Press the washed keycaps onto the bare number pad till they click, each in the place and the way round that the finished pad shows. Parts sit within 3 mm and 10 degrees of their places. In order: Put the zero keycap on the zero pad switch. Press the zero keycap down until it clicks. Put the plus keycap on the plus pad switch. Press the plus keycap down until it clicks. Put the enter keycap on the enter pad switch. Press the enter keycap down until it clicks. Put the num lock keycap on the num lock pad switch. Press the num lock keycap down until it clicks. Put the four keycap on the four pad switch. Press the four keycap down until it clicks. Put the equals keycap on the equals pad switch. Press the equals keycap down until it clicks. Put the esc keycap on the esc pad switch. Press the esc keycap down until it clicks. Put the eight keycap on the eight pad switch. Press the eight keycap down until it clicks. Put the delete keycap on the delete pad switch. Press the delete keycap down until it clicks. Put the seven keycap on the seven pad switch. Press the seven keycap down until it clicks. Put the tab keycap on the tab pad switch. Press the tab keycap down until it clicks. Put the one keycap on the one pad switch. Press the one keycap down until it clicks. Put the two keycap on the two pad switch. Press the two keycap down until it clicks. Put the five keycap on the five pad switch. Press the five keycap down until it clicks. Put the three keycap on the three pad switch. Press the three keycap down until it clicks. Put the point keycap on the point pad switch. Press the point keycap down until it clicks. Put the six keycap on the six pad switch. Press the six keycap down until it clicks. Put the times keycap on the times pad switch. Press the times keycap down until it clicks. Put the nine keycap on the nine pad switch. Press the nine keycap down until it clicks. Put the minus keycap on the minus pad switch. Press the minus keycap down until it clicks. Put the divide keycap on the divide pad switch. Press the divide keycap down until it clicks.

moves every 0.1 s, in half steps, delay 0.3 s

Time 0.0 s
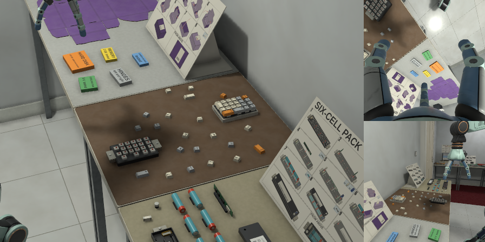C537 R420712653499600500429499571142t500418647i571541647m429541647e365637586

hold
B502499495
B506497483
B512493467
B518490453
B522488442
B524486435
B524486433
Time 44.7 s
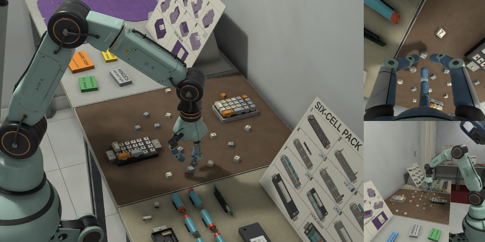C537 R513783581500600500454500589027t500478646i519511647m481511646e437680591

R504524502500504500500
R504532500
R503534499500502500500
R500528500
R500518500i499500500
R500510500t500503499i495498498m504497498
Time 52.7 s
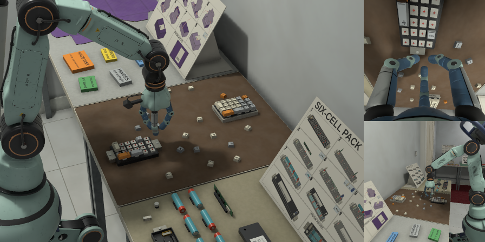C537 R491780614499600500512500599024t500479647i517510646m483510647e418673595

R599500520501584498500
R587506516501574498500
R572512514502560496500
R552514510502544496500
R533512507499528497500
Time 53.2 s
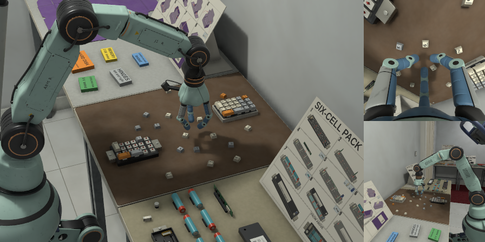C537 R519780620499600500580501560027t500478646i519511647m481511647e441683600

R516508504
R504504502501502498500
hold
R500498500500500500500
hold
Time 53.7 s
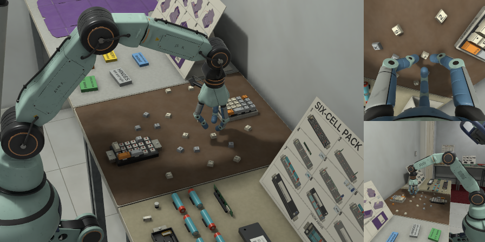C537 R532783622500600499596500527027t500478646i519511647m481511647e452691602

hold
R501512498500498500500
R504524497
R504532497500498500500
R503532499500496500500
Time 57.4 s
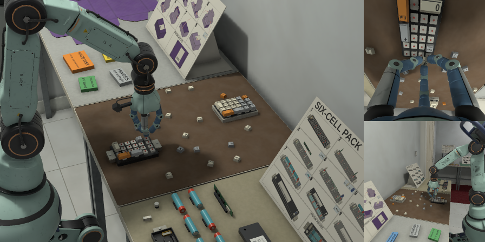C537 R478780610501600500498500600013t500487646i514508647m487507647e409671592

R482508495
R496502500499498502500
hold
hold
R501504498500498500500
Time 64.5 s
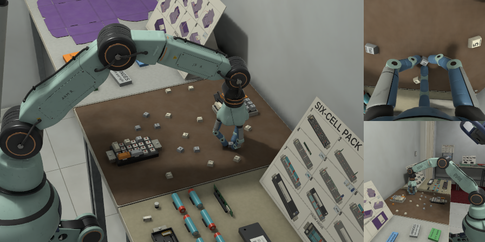C537 R545792611500600500600500498017t500484647i515509647m486508647e464702599

Rt500503497i493496496m508495496
hold
Rt500504498i492496497m508496497
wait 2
R500488500
R497476501500498500500
R487460500500488500500
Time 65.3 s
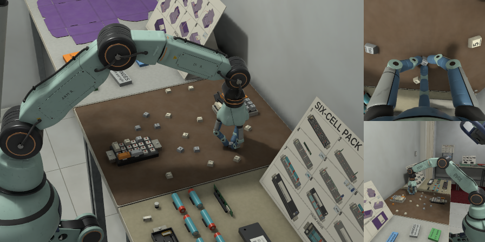C537 R545792611500600500600500498014t500486646i514507646m487507647e464702599

R472454496500476500500
R453458495500458500500
R436470492499442502500
R421482491499428502500
R412494491499420502500
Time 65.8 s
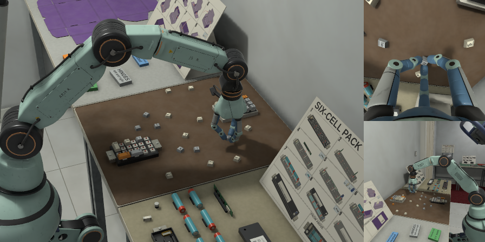C537 R542784610500600500600500508013t500486646i514507647m487507647e459697599

R409500491499418502500
R407500491499418502500
R407500491499418502500
R409500491499416502500
R409500491498416504500
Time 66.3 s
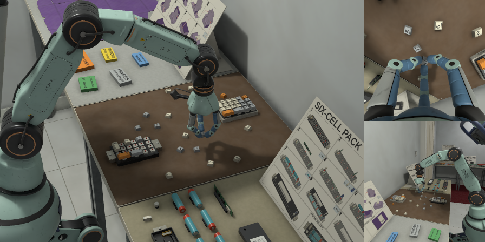C537 R521780608501600500572499569013t500486646i514507647m487507647e441683597

R410500490498418504500m508498496
R421506491499428502500
R433512493499440502500
R453514495499458502500
R471512495499472502500
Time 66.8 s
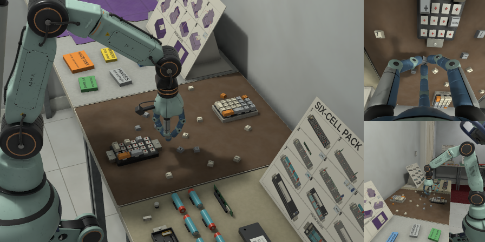C537 R495780605501600500502500600013t500486646i514507647m487507647e420674594

R488508498501486503500
hold
R500500500
hold
hold
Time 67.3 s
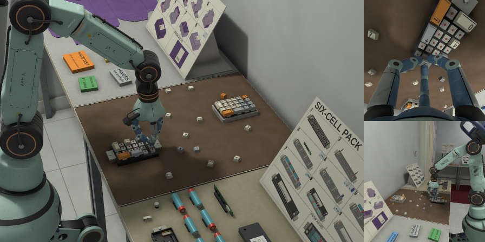C537 R484783604500600500466500594013t500486646i514507647m488507647e412671593

hold
R502504501
R502508501500502500500
R502510501t500503499i492498496
R500510500
R500508500
Rt500502499i494498497m506498497
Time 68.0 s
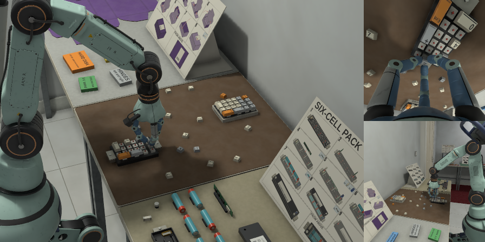C537 R484784604500600500467500594013t500486646i514507647m488507647e413672593

Rt500501499i498499499m502499499
Rt500499500i501500500m499501500
Rt500497500i503501500m497502500
Rt500495500i504503500m496503500
Ri503502500m497502500
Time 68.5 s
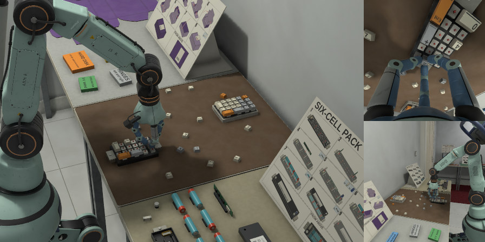C537 R484786604500600500467500594014t500486646i514508647m487507647e414672593

Rt500497500i501501500m497502500
Rt500498500
Rm499500500
hold
hold
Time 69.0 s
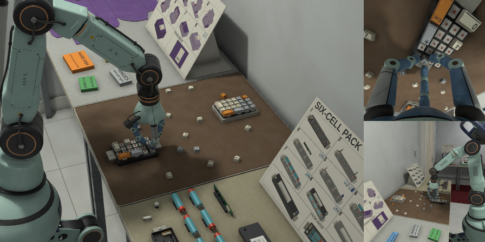C537 R484786604500600500467500594024t500481646i518510647m483510647e414672593

hold
R500500500500524500500t500498500i501501500m499501500
R500500500500548500500
R502500501500556500500
R502500501500552500500
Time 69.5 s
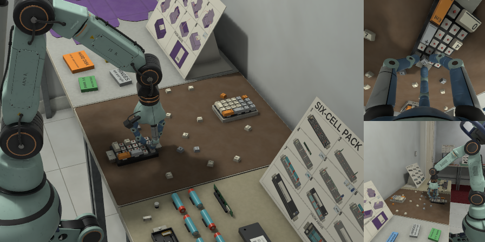C537 R484786604500600500467500594025t500480646i518510647m482510647e414672593

R500500500500532500500
Rt500504501i496498500m505497500
R500500500500502500500
Rt500505500i496498500m505497500
Rt500506500i495497500m505497500
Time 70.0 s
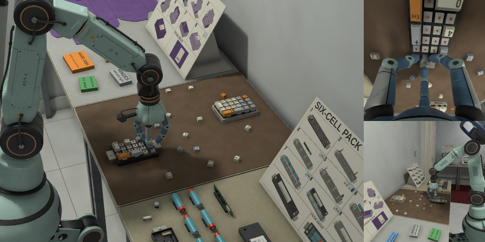C537 R484786604500600500509500600028t500478646i519511647m481511647e414672593

Rt500506500i495497500m505497500
Rt500505500i500500499m505497500
Rt500501499i500500499m506497499
Rt500504498i494496497m505497497
R500502500500496500500i492495497
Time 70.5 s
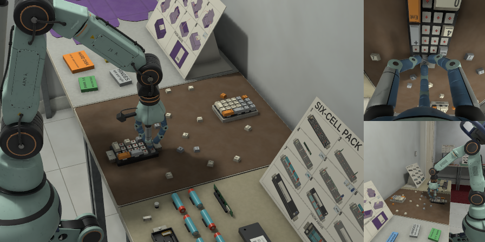C537 R484786604500600500510500600015t500485647i514508647m488507647e414672593

R500500500500484500500
R500500500500470500500t500504498i494497498
R500500500500464500500
R500500500500462500500
R499500497500462500500
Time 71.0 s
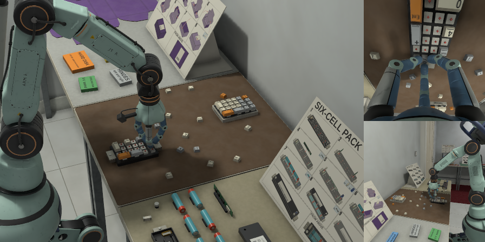C537 R484786604500600500504500600012t500486647i514508647m489506647e414672593

R499500497500466500500i493496497
R500502500498478499500
Rt500502499i495497497m503498498
Rt500501500i499499500m501499500
Rt500499500i501501500m499501500
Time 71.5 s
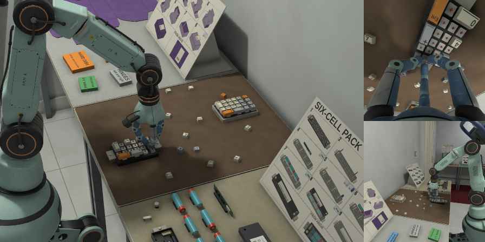C537 R484785604500600500470500595012t500487646i514508647m489506647e414672593

Rt500496500i503502500m497502500
Rt500494500i505502500m496503500
Rt500493500i505502499m493504499
Ri502501500m495503500
Rt500498500
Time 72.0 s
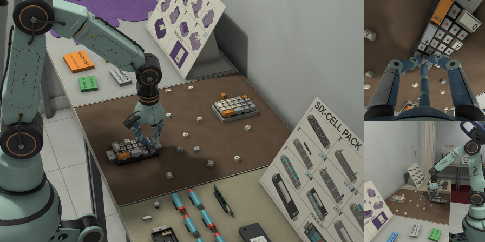C537 R484786604500600500467500594015t500486646i515510647m488507647e414672593

Ri499499500m499500500
hold
hold
R498488499t500504500i495497499m504498500
R496480498
R496486498t500504500i495497500m504498500
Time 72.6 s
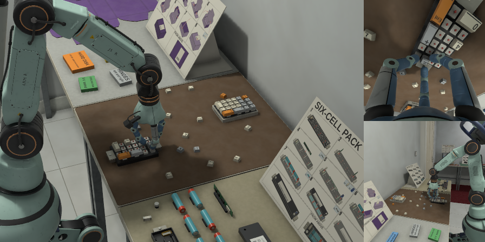C537 R484786604500600500467501594026t500479646i518510647m482510646e414672593

Rt500504500i496498500m504497500
R500500500t500504500i496498500m504497500
Rt500504500i496498500m504497500
Rt500504500i496498500m505498500
R500502500t500504500i496498500m505498500
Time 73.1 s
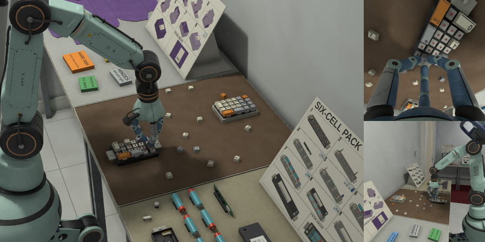C537 R484783604500600500467501594014t500485646i513507647m487507647e412671593

R500506500t500504500i496497500m505498500
R500510500500502500500t500505500i496497500m505497500
R500506500500514500500t500505500i496497500
R500504500500524500500t500503500i498499499m502499499
R500512500500518500500t500504498i493497497m507496497
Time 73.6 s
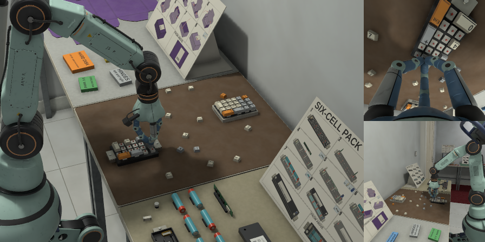C537 R483784604500600500467501594002t500491646i508504647m493504647e412671593

R500516500t500505497m507496496
R500516500
Ri493497497
hold
hold
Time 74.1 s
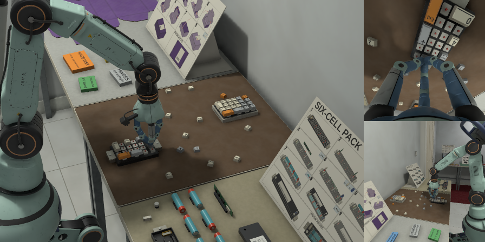C537 R483784604501600500478500598000t500492647i507503647m494503647e413672593

R501502498
R503488499
R511478513500502500500t500500499i498500498m502499498
R521476528500504500500t500492499i506504499m493504499
R538486548500506500500t500487499i512507499m488507499
R553494565500510500500t500488500i511507500m488507500
R566498579502512501500
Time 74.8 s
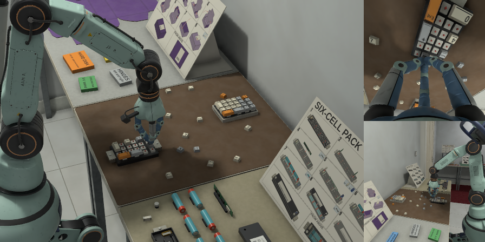C537 R484782605500600500479500598000t500492647i507503647m494504647e412671593

R575500589503514499500
R577502592501514498500
R576502594501514498500
R576500594503514499500
R575500593504514497500
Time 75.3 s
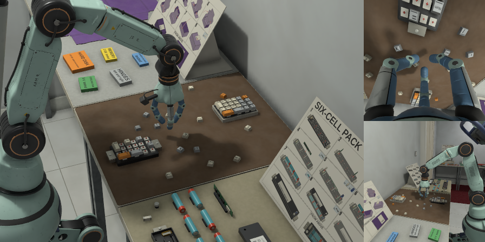C537 R500780623500600500488500599026t500479646i518510647m482511647e427676598

R576500591502514496500
R576500594501514498500
R576502594503514499500
R576504591503514499500
R568506580502512496500
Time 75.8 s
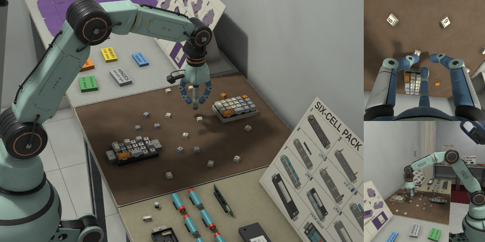C537 R520780649500600499502501600027t500478647i519511647m481511647e447690611

R556512565502510496500
R540514547501506498500
R526514528501504498500
R513508514
hold
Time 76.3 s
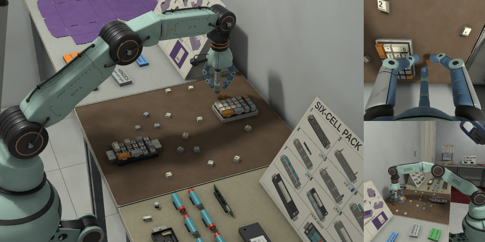C537 R539781673500600500514500599027t500478647i519511647m481511647e465717626

hold
hold
R503512499
R504524500500498500500
R504530502499496502500
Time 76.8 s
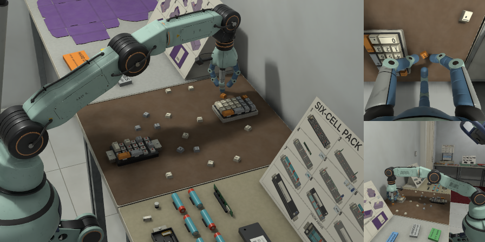C537 R542783676501600500516500599027t500478647i519511647m481511647e468726630

R502532501
R502528501
R501520498i499500500m501499500
R500512500t500504499i495497498m505497498
R500504500t500505500i496498500m504498500
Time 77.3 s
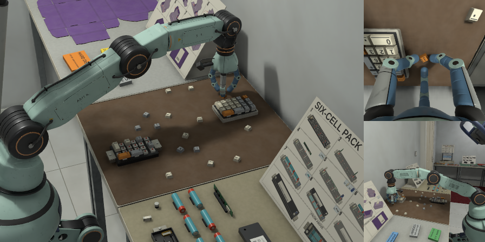C537 R543789677500600500514500599027t500478647i519511647m481511647e469728630

R500502500i496498500m504498500
Rt500504501i497498501m503499501
Rt500504500i496498500m504498500
Rt500500499i496498500m500499500
Rt500499500i498499500m499500500
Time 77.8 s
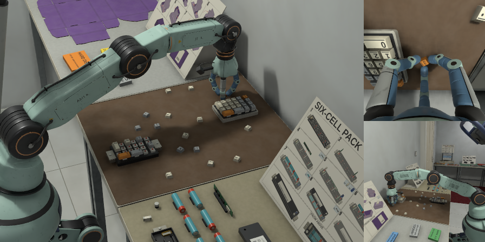C537 R543792677500600500514500599019t500483646i515509646m485509646e469728630

Rt500505498i496498498m505497497
Rt500507498i495497497m507496497
Ri495497497
Rt500503499i497498498m505497498
Rt500503499
hold
Rm504496498
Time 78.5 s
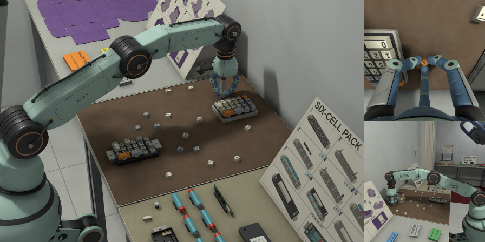C537 R543792677500600500514500599014t500485647i512507646m487509647e469728630

R500500500
R500488500
R500474500
R500462500
R496454498501502498500
R488458489500510500500
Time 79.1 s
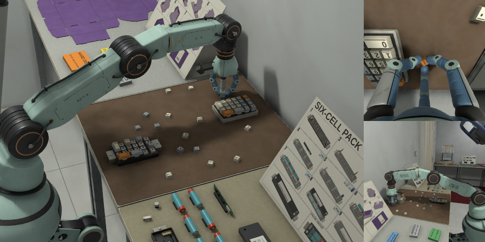C537 R543791677500600500514500599014t500485647i512507646m486508647e469728630

R477468476500522500500
R461484458500540500500
R443494442502554501500
R429498430502566501500t500505498i496499499m505497498
R422498421499574502500i496498498m506496497
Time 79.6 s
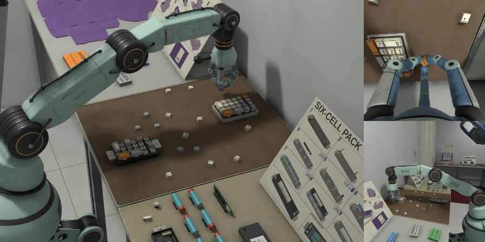C537 R540781674501600500522500597014t500485647i512507646m486508647e466720628

R415500417499578502500
R415500417499578502500
R418500417501578503500i496498498
R419500419501578503500
R417500418499578502500
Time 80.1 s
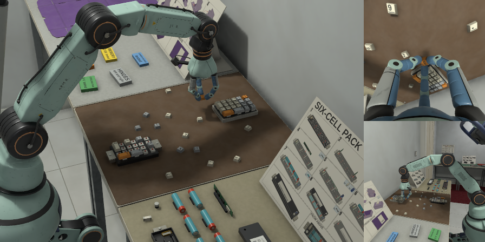C537 R521780655501600500576499565014t500485647i512507646m486508647e448692613

R419500419499578502500
R420500418499578502500
R420502420499576502500
R429508430499566502500
R443512442499556502500
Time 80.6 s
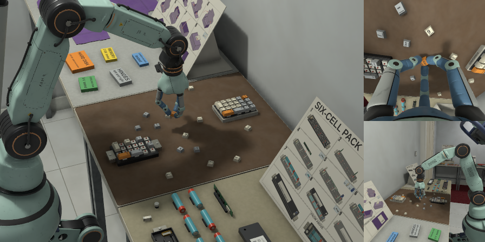C537 R499780632501600501600499495014t500485647i511507646m487508647e428677600

R459514457499540502500
R473514474499526502500i497499499
R488508489t500504498i498499499m505497498
hold
hold
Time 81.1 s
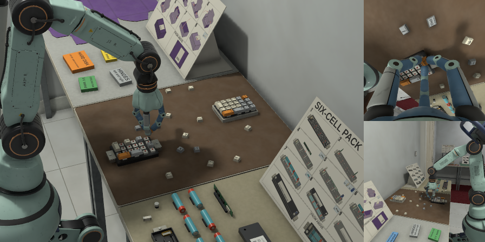C537 R481782614500600500581500441014t500485647i511507646m487508647e412671593

R502504501500502500500i497498499
R504508502500504500500
R504508502
R502508501
R500506500
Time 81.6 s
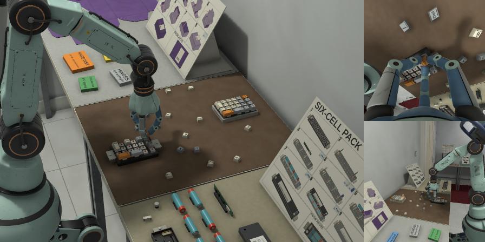C537 R480784613500600500577500437014t500485646i512507646m487509647e411671593

R500504500t500503499i497499499m503497498
Rt500501500i499500500m501499500
Rt500499500i501501500m499501500
Rt500497500i503502500m497502500
Rt500495500i505502500m496502500
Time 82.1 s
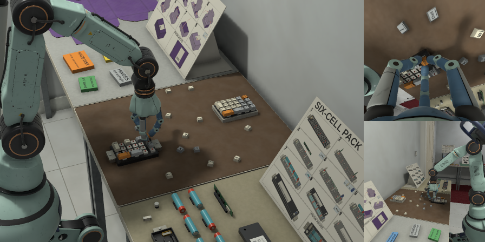C537 R480785613500600500577500436014t500485646i512507647m487509647e413672593

Ri504502500
Ri503502500m498500500
Ri502501500
hold
hold
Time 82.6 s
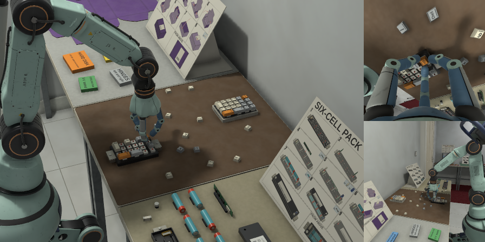C537 R480786613500600500577500436023t500481647i516509647m483511647e413672593

R500490500t500506500i495497500m505496500
R499482502
R499486502t500506500m505497500
R500494500t500506499i495497499m506497499
Rt500506500i495497500m506497500
Rt500505500
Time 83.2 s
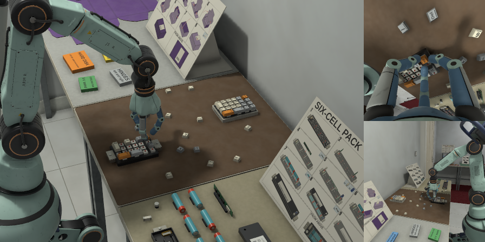C537 R480784613500600500577500436018t500484647i515509647m485508647e412671593

R500502500t500505500i496497500m505497500
R500504500t500505500i495497500m505497500
R500506500i495497500
R500508500t500503498i496498498m505497497
R500512500t500506497i493496496m508495496
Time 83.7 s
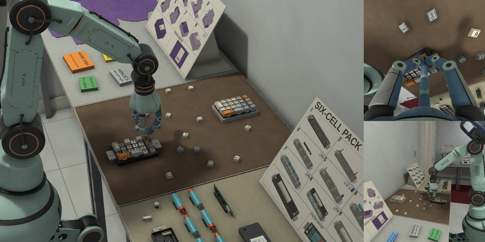C537 R480783613500600500577500436002t500492647i509505647m492505647e411671593

R500516500
Rt500515493i483490489m518489489
R501514503t500523486i473484478m528483478
Rt500526483i470482474m531481473
Rt500521486i474485479m527484478
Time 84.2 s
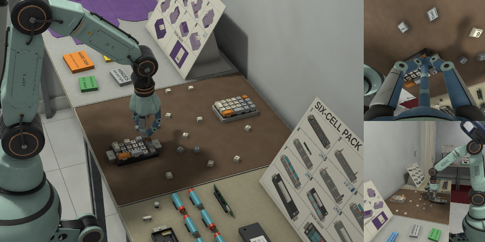C537 R480784613500600500577500436000t500493647i507504647m494504647e412671593

R499510502t500517490i479488485m522487484
R499500502t500513493i484490489m517490489
R502488501500498500500t500510495i487492492m514491492
R516478495500488500500t500504496i493495494m508495494
R536478488500474500500t500493499i504502498m496502498
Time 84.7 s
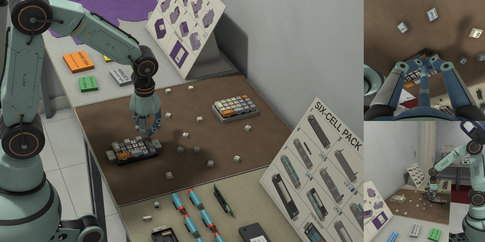C537 R480784613500600500577500436000t500495647i506504647m495504647e412671593

R562488482500454500500t500484500i512506499m488506499
R586496476500438500500i512507500m487507500
R604500472499424502500
R617500468498414499500i505503501
R623500467498410499500
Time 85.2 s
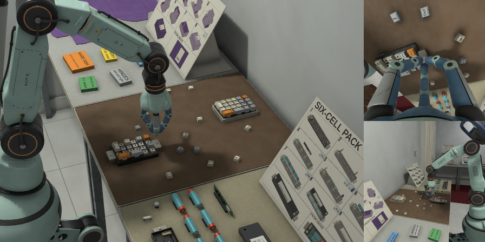C537 R491780610500600500591500459012t500484647i512507645m489507646e416672594

R623500467498410499500
R624500465500408500500
R619502465500412500500
R605508471499422497500
R590512476499432497500
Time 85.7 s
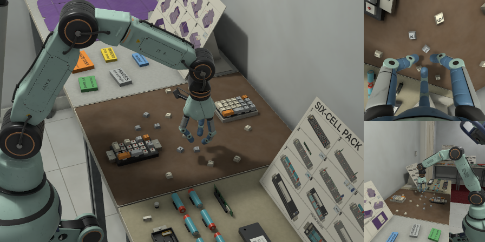C537 R524780601499600500592501539028t500478647i519511647m481511647e441682595

R564512483499452497500
R540512490499470497500
R518508496499486497500
R507504499
hold
